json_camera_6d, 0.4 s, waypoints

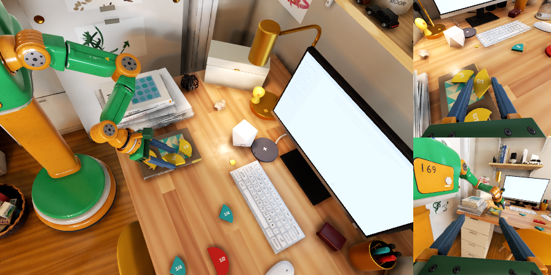R -547 127 565, 70 -49 52, 69 65 -31, 80. L -110 64 816, 65 35 67, 6 86 -50, 43. Camera 812, 12 -51 -85
{"right": {"position": [-0.547, 0.127, 0.565], "rotation": [0.185, -0.572, -0.799, 0.691, 0.654, -0.308], "gripper": 0.080}, "left": {"position": [-0.110, 0.064, 0.816], "rotation": [0.755, -0.365, -0.545, 0.057, 0.865, -0.499], "gripper": 0.043}}

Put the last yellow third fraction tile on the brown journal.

{"right": {"position": [-0.547, 0.127, 0.565], "rotation": [0.184, -0.573, -0.798, 0.691, 0.653, -0.310], "gripper": 0.080}, "left": {"position": [-0.120, 0.051, 0.835], "rotation": [0.750, -0.418, -0.512, 0.151, 0.862, -0.484], "gripper": 0.037}}
